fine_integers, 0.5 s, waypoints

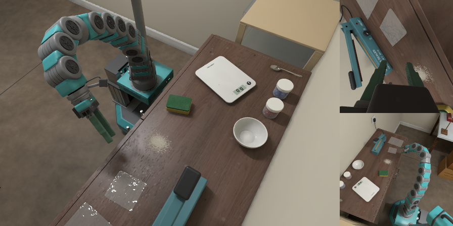R 373 -505 933, 69 -18 -70, -50 58 -64, 38. Camera 724 -641 1574, -32 41 -85, 83 56 -4
37286,-50545,93299,-10309,22196,-6504,3761

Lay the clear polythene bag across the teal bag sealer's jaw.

48539,-55980,91024,-14360,20828,-8525,3761
